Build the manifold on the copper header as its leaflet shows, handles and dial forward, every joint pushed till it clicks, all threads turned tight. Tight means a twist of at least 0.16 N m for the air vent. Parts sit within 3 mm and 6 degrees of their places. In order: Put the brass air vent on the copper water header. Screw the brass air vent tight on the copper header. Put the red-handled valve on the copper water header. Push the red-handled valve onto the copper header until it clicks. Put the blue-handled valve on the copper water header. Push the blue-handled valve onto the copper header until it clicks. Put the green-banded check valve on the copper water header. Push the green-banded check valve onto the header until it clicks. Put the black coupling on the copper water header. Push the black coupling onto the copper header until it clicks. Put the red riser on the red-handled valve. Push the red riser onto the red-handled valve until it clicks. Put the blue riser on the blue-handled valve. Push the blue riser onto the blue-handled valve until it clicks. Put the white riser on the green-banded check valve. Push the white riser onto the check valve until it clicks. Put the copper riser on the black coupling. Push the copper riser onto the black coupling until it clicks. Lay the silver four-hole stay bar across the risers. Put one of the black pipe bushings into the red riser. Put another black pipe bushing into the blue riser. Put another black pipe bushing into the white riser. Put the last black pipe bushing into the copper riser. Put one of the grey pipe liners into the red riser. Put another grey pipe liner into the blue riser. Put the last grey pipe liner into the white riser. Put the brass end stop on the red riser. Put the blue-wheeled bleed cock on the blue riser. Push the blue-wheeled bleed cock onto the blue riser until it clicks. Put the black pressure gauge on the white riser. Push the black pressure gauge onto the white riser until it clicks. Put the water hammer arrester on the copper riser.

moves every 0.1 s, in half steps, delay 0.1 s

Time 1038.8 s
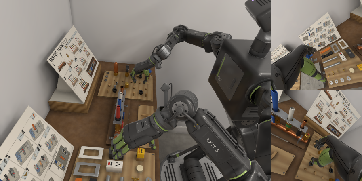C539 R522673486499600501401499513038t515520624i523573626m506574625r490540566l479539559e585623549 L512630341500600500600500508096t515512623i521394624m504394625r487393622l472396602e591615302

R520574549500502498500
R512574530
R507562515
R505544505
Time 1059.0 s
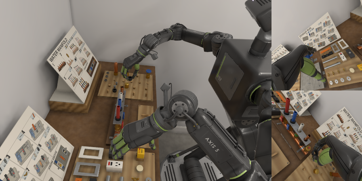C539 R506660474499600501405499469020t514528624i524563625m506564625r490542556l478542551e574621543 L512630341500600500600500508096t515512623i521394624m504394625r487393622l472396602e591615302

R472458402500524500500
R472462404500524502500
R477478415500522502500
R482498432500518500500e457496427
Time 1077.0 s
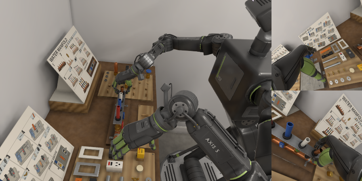C539 R497673459498600500400498505035t515522624i524572625m506572625r490541559l478540553e560630525 L512630341500600500600500508096t515512623i521394624m504394625r487393622l472396602e591615302

R502492502r500501504l501499504
R502480502e494486499
R500462502r500500503l501499503e492478500
R500442502r500500502e489474496
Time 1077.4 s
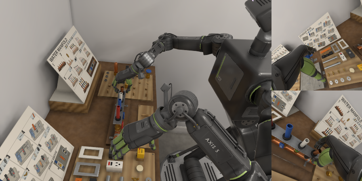C539 R497670459498600500400498505036t515521624i524572625m506572625r490541563l479539558e559629525 L512630341500600500600500508096t515512623i521394624m504394625r487393622l472396602e591615302

R499438515e498472509
R497448537r500499501
R492476561t500505500i500496500m500495500r500499501
R488514580
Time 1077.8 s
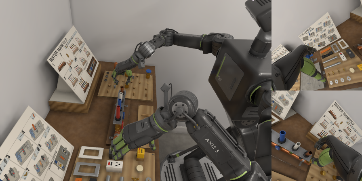C539 R496659464497600500400497505036t515521624i524572625m507572625r490541565l479539559e559623528 L512630341500600500600500508096t515512623i521394624m504394625r487393622l472396602e591615302

R485542589i500496500
R486548591500502500500i500499500
R485548589t500506499i500497500m500497499r500500499l500500499
R485548587502500500500t500502500i500499500m500499500r500500501l500500501
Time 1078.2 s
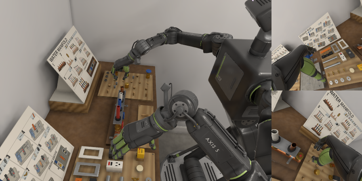C539 R492667483498600500400498506027t515526624i524568625m506567625r490540566l479539559e568624537 L512630341500600500600500508096t515512623i521394624m504394625r487393622l472396602e591615302

R484548585t501506499i500497499m500496499r500500499l500500499e532496526
R487548586500500500500t500498500i500499500m500501500r500500501l500500501
R485546589i500500501
R487548586i500501501
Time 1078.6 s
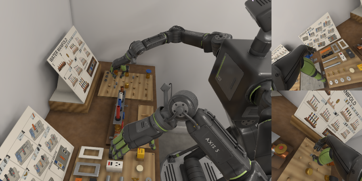C539 R489677500498600501400498505020t515530624i524565625m506564625r490540565l479539559e576624543 L512630341500600500600500508096t515512623i521394624m504394625r487393622l472396602e591615302

R488550574500500500500t500499501
R493554555
R496548529
R500538510
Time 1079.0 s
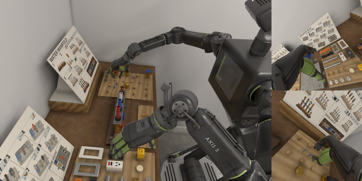C539 R486690517499600501400499505024t515527625i524566626m507566625r490540566l479539560e580626545 L512630342500600500600500508096t515512623i521394624m504394625r487393622l472396602e591615302

R500522502
hold
hold
hold
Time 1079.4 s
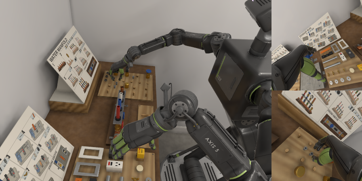C539 R486694518499600501400498505024t515527625i524566626m507566625r490540566l479539560e580628544 L512630341500600500600500508096t515512623i521394624m504394625r487393622l472396602e591615302

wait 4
R502498498
hold
hold
hold
R504504499
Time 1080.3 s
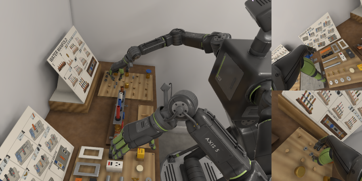C539 R486694518498600501400498505024t515527625i524566626m507566625r490540566l479539560e579628544 L512630341500600500600500508096t515512623i521394624m504394625r487393622l472396602e591615302

R504514497
R504524497500500498500
R502528500
R502526500
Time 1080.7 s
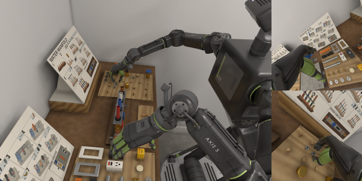C539 R486699517499600501400499505024t515527625i524566626m507566625r490540566l479539560e579630544 L512630341500600500600500508096t515512623i521394624m504394625r487393622l472396602e591615302

R502518500
hold
R502500500
hold
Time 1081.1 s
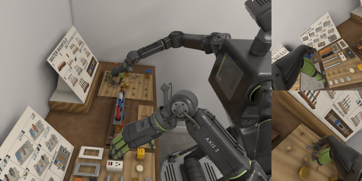C539 R486702517499600501400499505024t515527625i524566626m507566625r490540566l479539560e579631543 L512630341500600500600500508096t515512623i521394624m504394625r487393622l472396602e591615302

Rt500506500i500494500m500496501
hold
Rt500506500i500493500m500495500
Rt500505500i500493500m500494500
Rt500505500i500493500m500494500
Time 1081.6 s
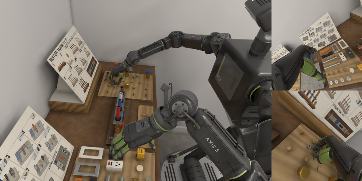C539 R486702517499600501400499505014t515533625i524560626m507562626r490540566l479539560e579631543 L512630341500600500600500508096t515512623i521394624m504394625r487393622l472396602e591615302

Rt500505500i500493500m500494500
Rt500506499i500494499m500494499
Rt500504498i499497498m500498498r500500499l500500499
Rt500507497i499497498m499498498r500500497l500500497
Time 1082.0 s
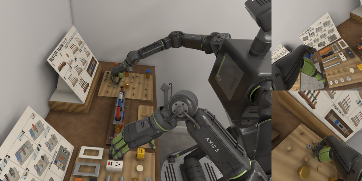C539 R486702517499600501400499505004t515536625i524553626m507556626r490540566l479539560e579631543 L512630341500600500600500508096t515512623i521394624m504394625r487393622l472396602e591615302

Ri499499499l501500497
Ri499497499m500496499r500500497
Rr500500497l501501498
hold
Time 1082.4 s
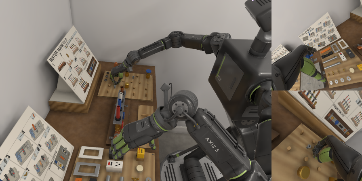C539 R486702517499600501400499505002t515538624i524553625m506557626r490540563l479539557e579631543 L512630341500600500600500508096t515512623i521394624m504394625r487393622l472396602e591615302

Rr500501498l500500498
hold
R502492500r500501498l500501498
R504484499
R502472500
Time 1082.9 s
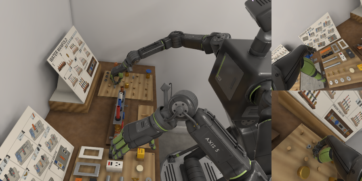C539 R486702517499600501400499505002t515538624i524553625m507557626r490541560l479540554e579631543 L512630341500600500600500508096t515512623i521394624m504394625r487393622l472396602e591615302

R502460500
R502444498
R502424491e500468510
R503410477
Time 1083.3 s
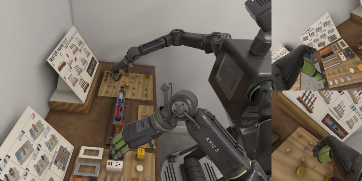C539 R486696517499600501400499506002t515538624i524553625m507556626r490541559l479541553e580628544 L512630341500600500600500508096t515512623i521394624m504394625r487393622l472396602e591615302

R505402462
R507408444502500502500
R510422427
R509434413
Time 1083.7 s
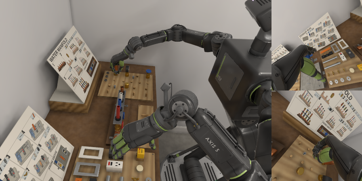C539 R487674509499600502400498506002t515538624i524553625m507556626r490541559l479541553e578622545 L512630341500600500600500508096t515512623i521394624m504394625r487393622l472396602e591615302

R509448404502500500500
R510460400e449498459
R512464396502500502500e443496450
R512468396e444498446
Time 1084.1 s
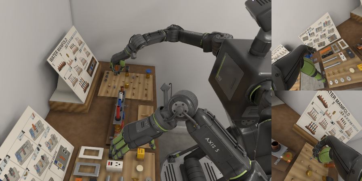C539 R488663488498600502400498506002t515538624i524553625m507556626r490541559l479541553e569621539 L512630341500600500600500508096t515512623i521394624m504394625r487393622l472396602e591615302

R512468396502500502500e443496438
R512470396
R512470396502500502500
R510468396502500502500
